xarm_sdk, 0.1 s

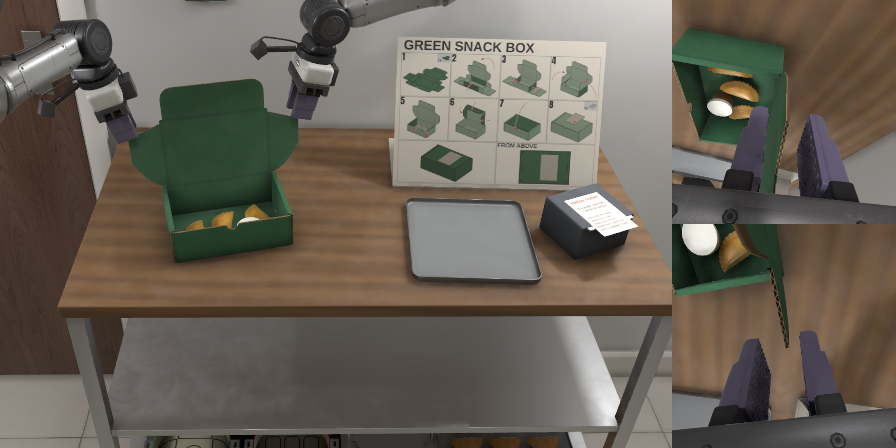R 113 -147 204, 7 25 -97, 97 -25 0, 26. L 196 161 203, -7 -25 -97, 97 -26 0, 26. Base. Camera -1000 464 903, 67 -42 -61, -52 -86 2
right.set_servo_cartesian([113.3, -146.8, 204.5, 179.9, -15.2, 75.3])
right.set_gripper_position(235)
left.set_servo_cartesian([196.2, 161.0, 203.2, -179.9, 14.9, 75.0])
left.set_gripper_position(232)
base.move(0.0, 0.0, 0.0)

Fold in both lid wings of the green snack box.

right.set_servo_cartesian([117.3, -138.6, 185.5, 180.4, -15.1, 74.7])
left.set_servo_cartesian([196.0, 151.5, 185.2, -179.4, 14.8, 75.1])
